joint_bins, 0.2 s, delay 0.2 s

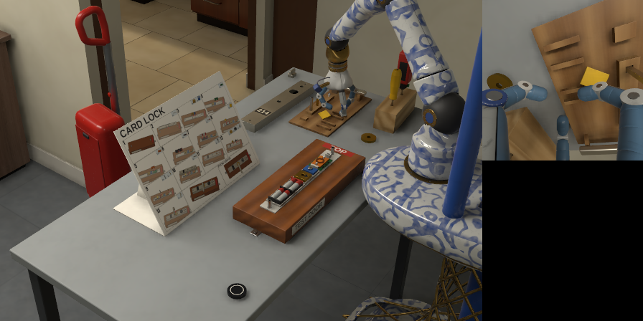R joints 22 39 -2 100 -5 45 26, 473 -204 49, -11 -6 -99, 70 -71 -3, 46, tips 0 -32 133, 27 15 133, -27 16 133. Torso joints 581. Base. Camera -456 1498 1151, 51 -65 -56, -79 -62 0

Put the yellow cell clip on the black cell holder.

117 128 116 128 138 123 167 84 128 128 128 128 128 128 128 128 128 128 128 128 128
